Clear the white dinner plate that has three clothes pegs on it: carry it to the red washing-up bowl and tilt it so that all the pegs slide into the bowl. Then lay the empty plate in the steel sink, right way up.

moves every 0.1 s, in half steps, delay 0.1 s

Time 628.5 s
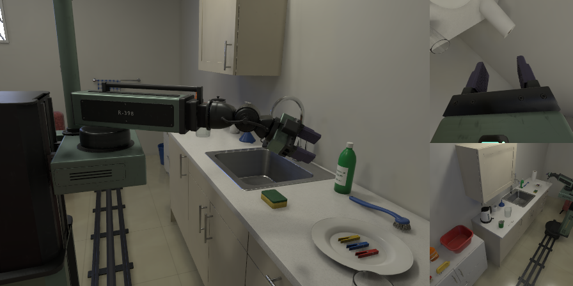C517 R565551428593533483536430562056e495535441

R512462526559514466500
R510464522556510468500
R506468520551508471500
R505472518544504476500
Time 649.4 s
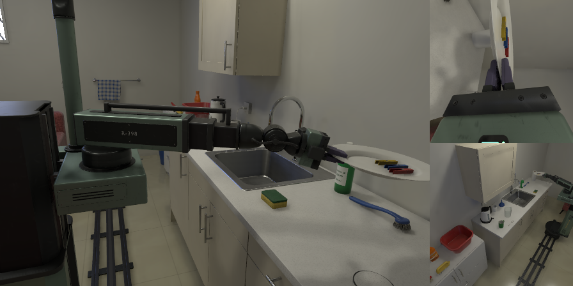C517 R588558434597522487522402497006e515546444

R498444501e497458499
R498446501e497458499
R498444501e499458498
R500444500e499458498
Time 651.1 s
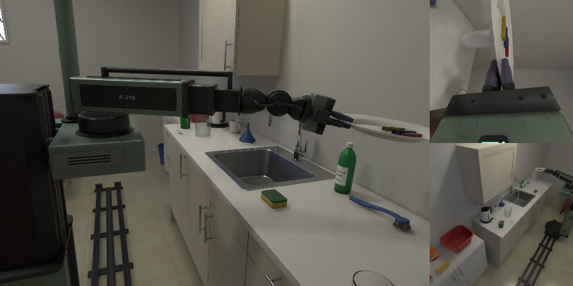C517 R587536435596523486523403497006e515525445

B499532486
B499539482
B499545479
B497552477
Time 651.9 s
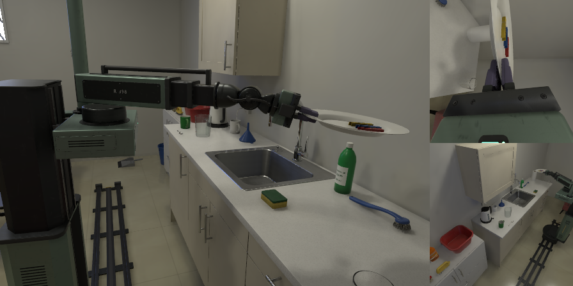C517 R567536451593523473522403494006e497525471

B490568470
B488567469
B487566469
B485564471
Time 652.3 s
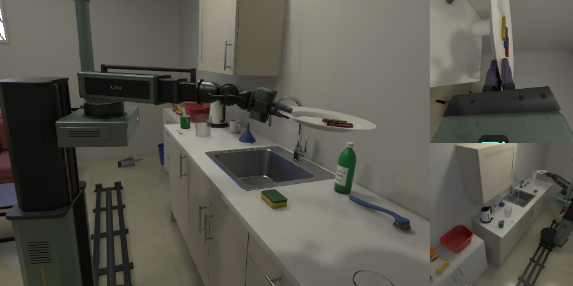C517 R552536463590523464521403492006e484525490

B485560473
B485555474
B485550476
R497490499498500494500 B486544479
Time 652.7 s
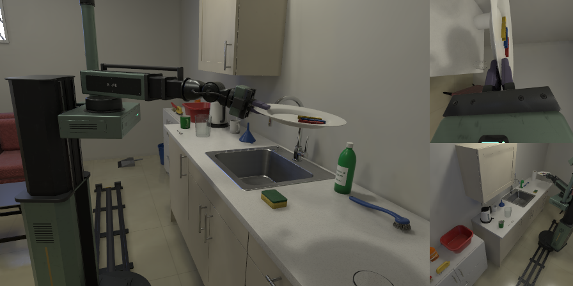C517 R537536474587523457521403490006e472525506

B487537482
B489530485
R501494497 B492523489
B495515493
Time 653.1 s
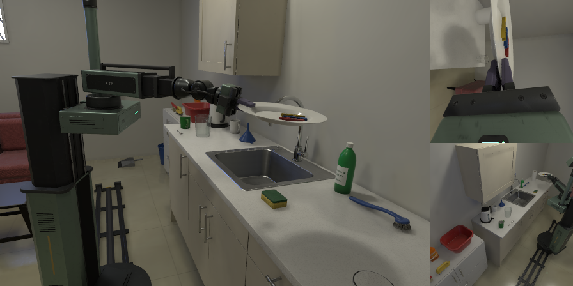C517 R528536480585523453520403489006e464525515

B497507497
B499502499
B499503500
B497507500
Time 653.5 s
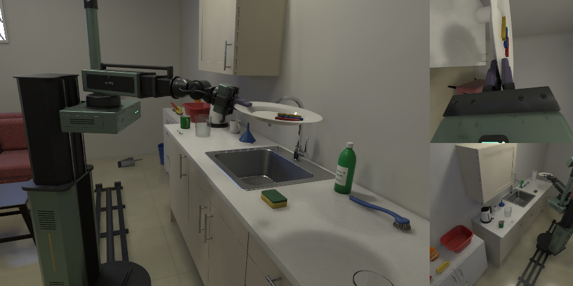C517 R527536481585523452520403489006e463525517

B495511500
B494515500
B493518500
B492521500
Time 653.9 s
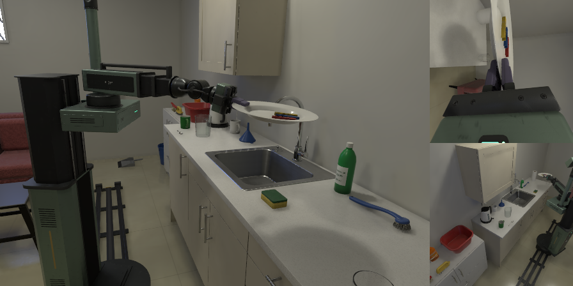C517 R525536487585523452520403489006e461525523

B491524500
B489527500
B488530500
B487533500
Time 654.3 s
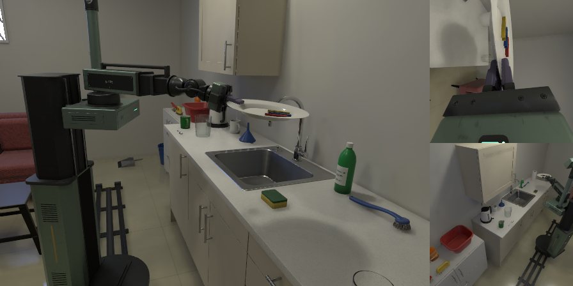C517 R520536499585523452520403489006e457525535

B485536500
B484539500
B484542500
B482544500
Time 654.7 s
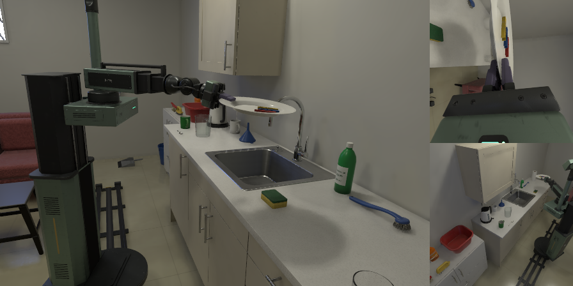C517 R514536517585523452520403489006e451525552

B481546499
B481549499
B479552500
B478554500
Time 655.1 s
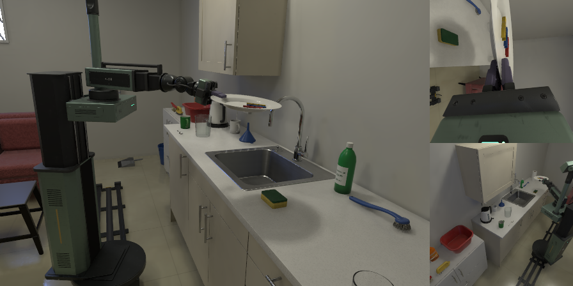C517 R506536538585523452520403489006e442525574

B478556500
B477558500
B476559500
B475561500
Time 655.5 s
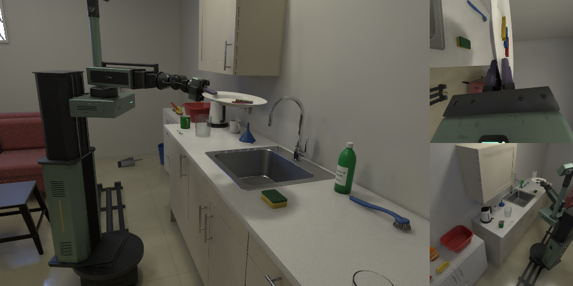C517 R496536564585523452520403489006e433525600

B475563500
B474565500
B473565500
B473566500
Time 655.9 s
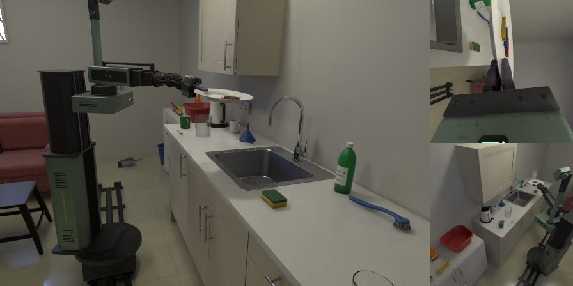C517 R485536593585523452520403489006e422525629

B474567500
B473569500
B472569500
B472569500
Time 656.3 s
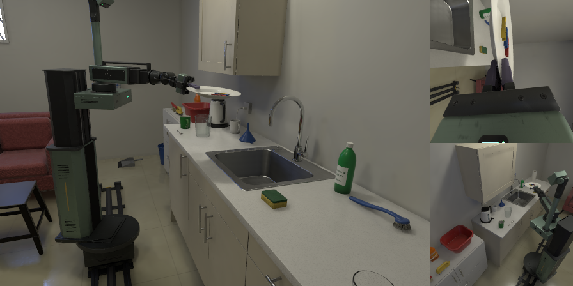C517 R474536624585523452520403489006e411525659

B472569500
B472570500
B472570500
B472569499
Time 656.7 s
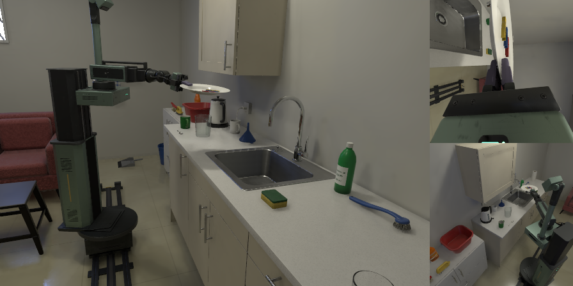C517 R463536655585523452520403489006e399525691

B473568499
B473568500
B473567500
B473566500
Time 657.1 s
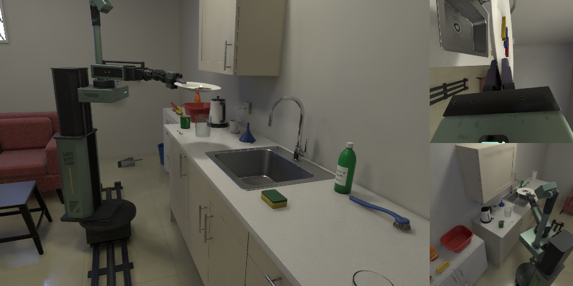C517 R451536686585523452520403489006e388525721

B473565500
B474564500
B475563500
B476562500
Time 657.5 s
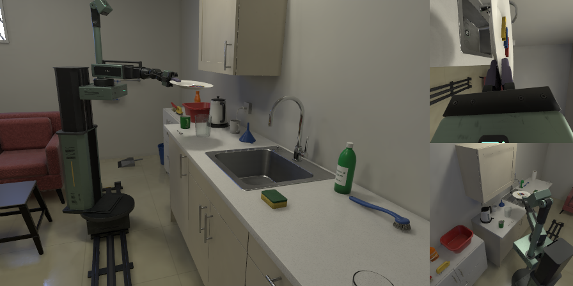C517 R441536715585523452520403489006e377525750

B476560500
B476557500
B478555500
B479553500
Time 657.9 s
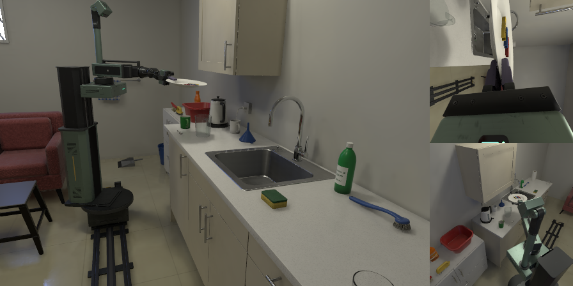C517 R431536741585523452520403489006e368525777

B479551500
B480549500
B481547500
B482544500
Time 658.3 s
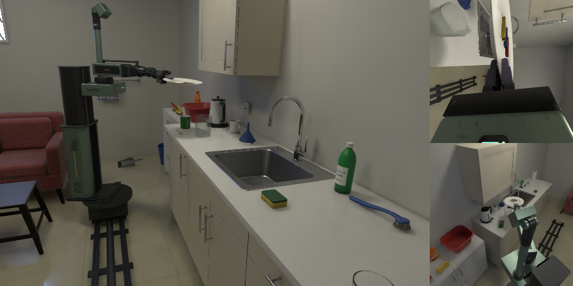C517 R423536763585523452520403489006e359525799

B483542500
B485539500
B486535500
B487532500
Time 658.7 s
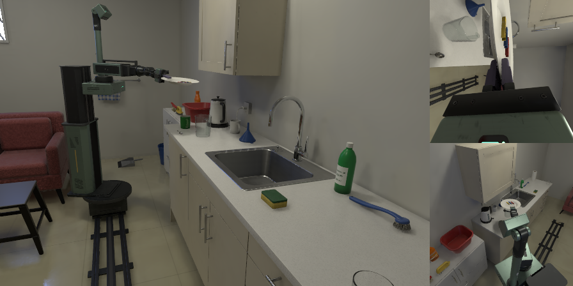C517 R417536781585523452520403489006e353525816

B488530500
B489527500
B490524500
B492521499
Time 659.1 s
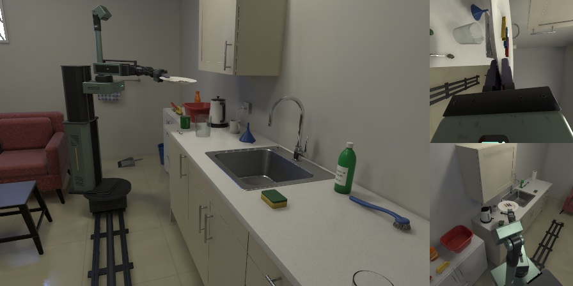C517 R412536793585523452520403489006e348525829

B493517500
B494513500
B496510500
B497507500
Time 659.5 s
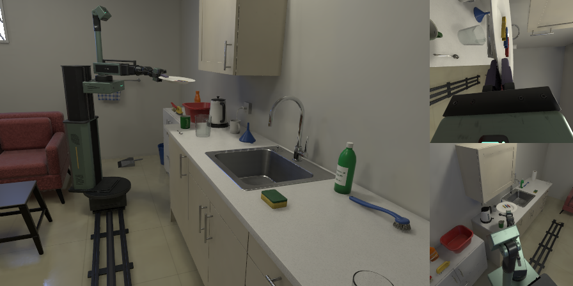C517 R409536799585523452520403489006e346525835

B499504500
hold
hold
hold
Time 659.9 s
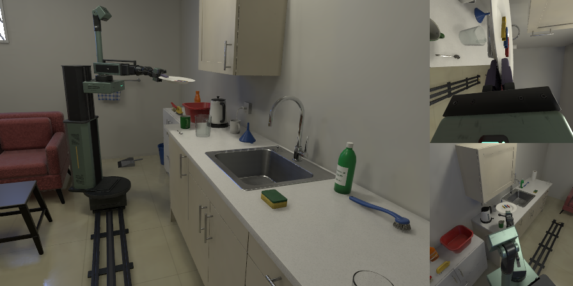C517 R409536800585523452520403489006e346525836

hold
hold
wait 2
R499498520498498497500
R500498540498494497500
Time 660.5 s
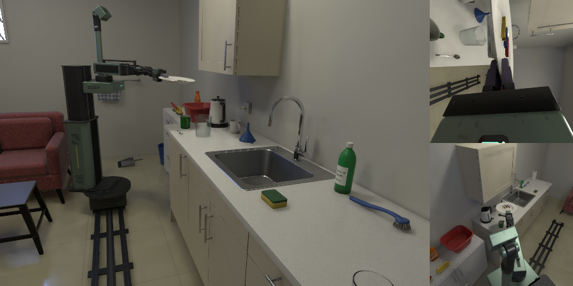C517 R409536801585523452520403489006e346525837

R503496558498490497500
R502494565498490497500
R501494578498488497500
R502496590499486498500
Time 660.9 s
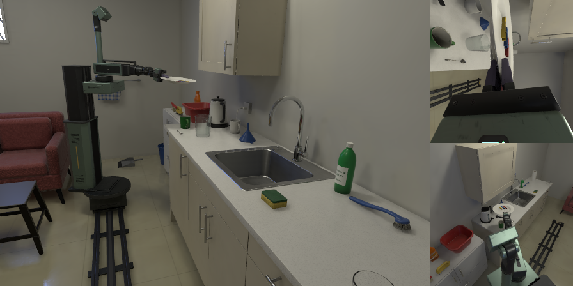C517 R410537814588524459522403490006e344525847

R503498599499484498500
R505496605499482498500
R504496608499480498500
R502498609499480498500
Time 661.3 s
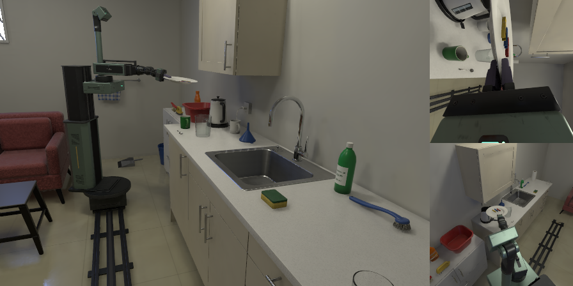C517 R411538837592526471525404492006e342525860

R502498609499482498500
R502498609499482498500
R501498610500480500500
R501498610500480500500
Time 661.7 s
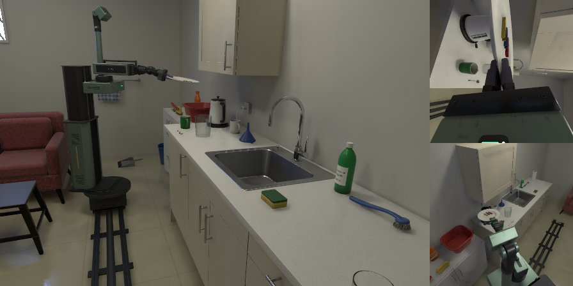C517 R412540861595529485529404496006e340525874

R500498608499480498500
R498498609500480500500
R496498610500480500500
R495498609499478498500
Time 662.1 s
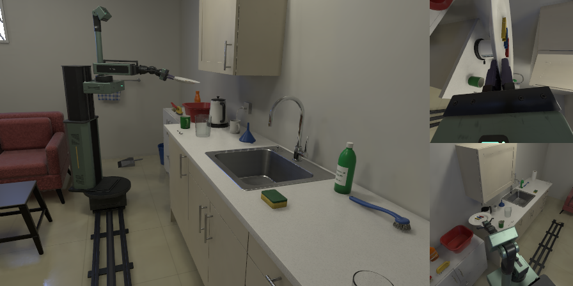C517 R411541886595532500532405501006e340525887

R492498608500478500500
R491498606500480500500
R488498601499482498500
R488496594499484498500
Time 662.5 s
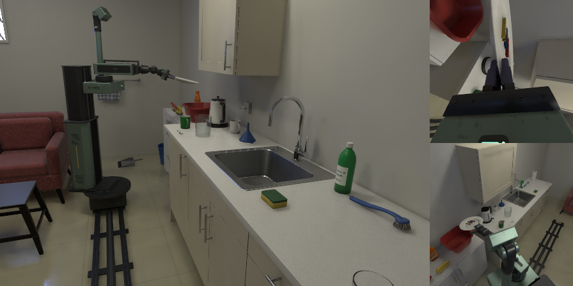C517 R410543910592535516535406507006e340525900

R487496583500486500500
R489496570500486500500
R490494557501488497500
R491494544501492494500
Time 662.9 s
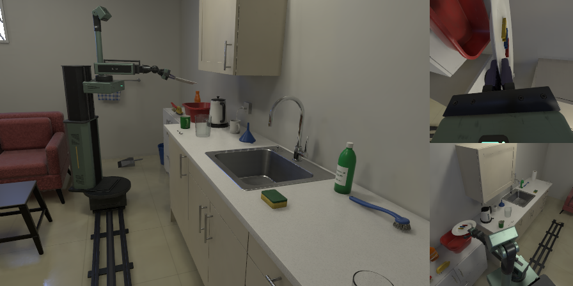C517 R407544927589538526536408512006e339525908

R495494525
R498494508501498497500
hold
hold
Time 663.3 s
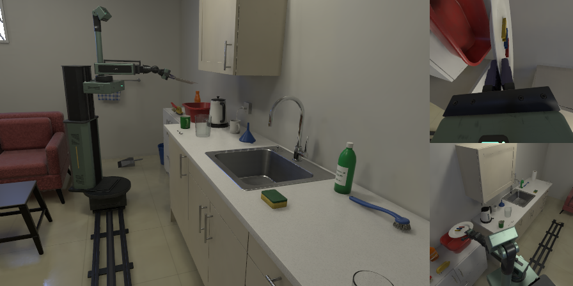C517 R406544932588538529536408513006e339525910

R504506499499500506500
R511524502497500517500
R518534505494500523500
R519538507492498524500
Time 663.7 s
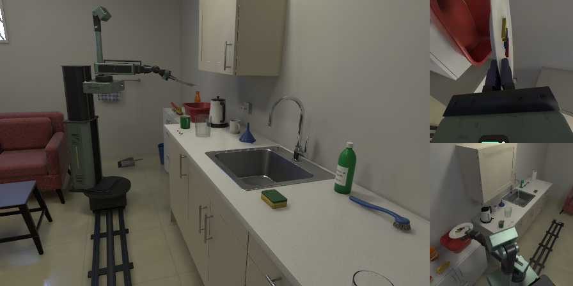C517 R408549932583548527546412515006e345525912

R523538506490498525500
R528538506490498528500
R533536507490498528500
R537534509490498528500
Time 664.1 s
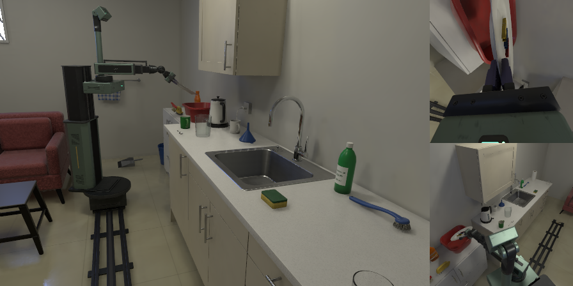C517 R414559934568569523566428523006e359525916

R541532511490498528500
R544528512490496528500
R548526514488496529500
R552522516488498529500
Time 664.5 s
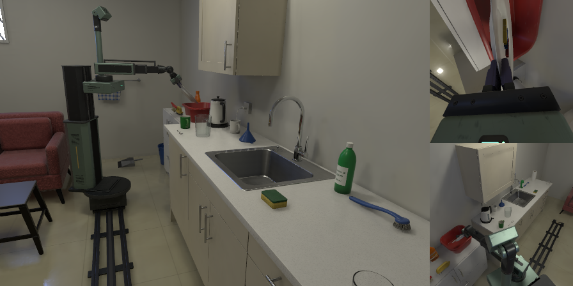C517 R423567936547586517581450530006e379525922

R555520519490500528500
R555516519490500528500
R555514521488500529500
R556510523488500529500
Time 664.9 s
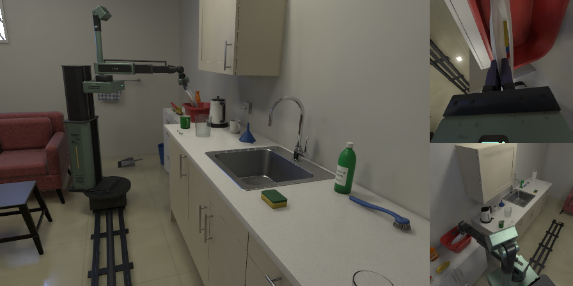C517 R436572940524597508590475534006e403525930

R555506521489500531500
R551502519488500532500
R551500519487500530500
R549496520487500530500
